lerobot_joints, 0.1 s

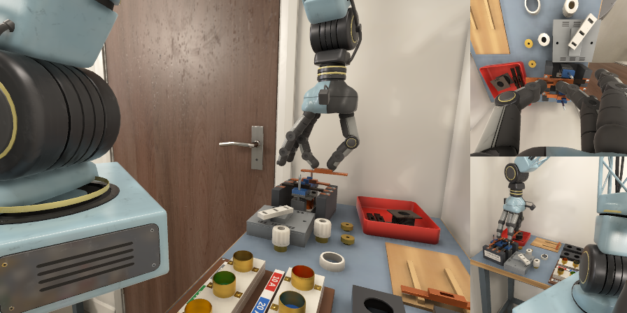R joints 44 21 50 121 -21 48 -99, 580 -13 157, -1 0 -100, -47 88 0, 16, tips 0 -15 176, 30 95 176, 0 24 178, -30 95 176. Torso joints 479. Camera 88 -397 264, 53 83 -17, 84 -54 0
{"j1.pos": 44.0, "j2.pos": 20.9, "j3.pos": 49.9, "j4.pos": 120.7, "j5.pos": -21.5, "j6.pos": 48.0, "j7.pos": -99.2, "grip.pos": 11, "thumb_x.pos": 0.0, "thumb_y.pos": -15.3, "thumb_z.pos": 175.7, "index_x.pos": 30.3, "index_y.pos": 94.7, "index_z.pos": 176.3, "middle_x.pos": 0.0, "middle_y.pos": 24.1, "middle_z.pos": 178.4, "ring_x.pos": -30.3, "ring_y.pos": 94.8, "ring_z.pos": 176.4, "t1.pos": 479.3}

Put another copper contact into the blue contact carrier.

{"j1.pos": 39.0, "j2.pos": 22.5, "j3.pos": 48.9, "j4.pos": 119.8, "j5.pos": -22.0, "j6.pos": 47.5, "j7.pos": -93.3, "grip.pos": 1, "thumb_x.pos": 0.0, "thumb_y.pos": -2.0, "thumb_z.pos": 169.8, "index_x.pos": 30.3, "index_y.pos": 94.7, "index_z.pos": 176.3, "middle_x.pos": 0.0, "middle_y.pos": 1.2, "middle_z.pos": 169.8, "ring_x.pos": -30.3, "ring_y.pos": 94.7, "ring_z.pos": 176.5, "t1.pos": 479.3}
